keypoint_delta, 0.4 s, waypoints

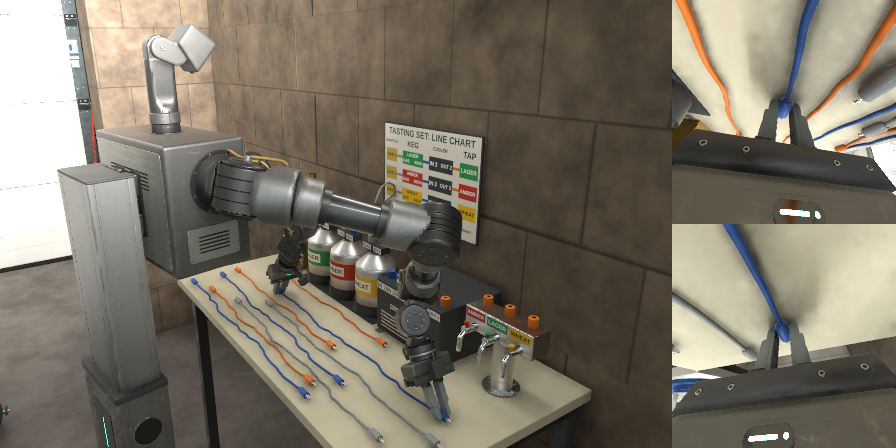R 218 768 1021, 27 86 -42, 84 0 54, 16. L -207 769 1689, -27 87 42, -84 -1 -54, 16. Base. Camera 785, -1 30 95, 100 2 0

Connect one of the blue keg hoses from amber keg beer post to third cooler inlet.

R499491498513503513486502496 L499491499517502509489501491 B500500500
